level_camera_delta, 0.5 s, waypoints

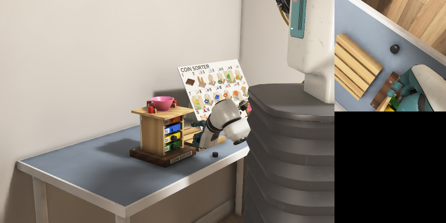R 97 417 1375, -59 7 81, 23 97 9, 18, tips 15 24 124, 15 69 126, 6 44 74, -10 40 66, -22 39 59. Base. Camera 516, 0 24 97, 100 1 0

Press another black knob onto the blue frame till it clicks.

R533498519477548544501t500500500i500500500m500499500r500500500l500500500 B500500500
